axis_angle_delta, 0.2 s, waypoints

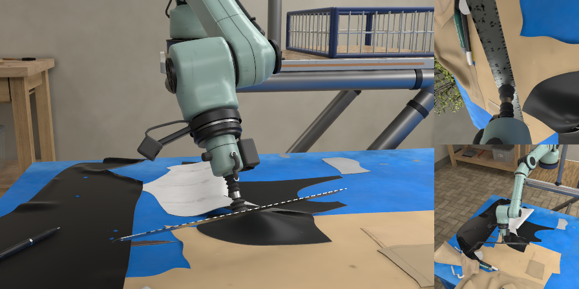R 273 790 63, -21 49 -85, 33 -78 -53, 0. Camera 366 1356 290, -11 -97 -24, -99 11 -1

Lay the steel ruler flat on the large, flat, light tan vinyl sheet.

position: -1.9 1.2 -2.0; rotation: 0.43 0.15 -0.89 6.5
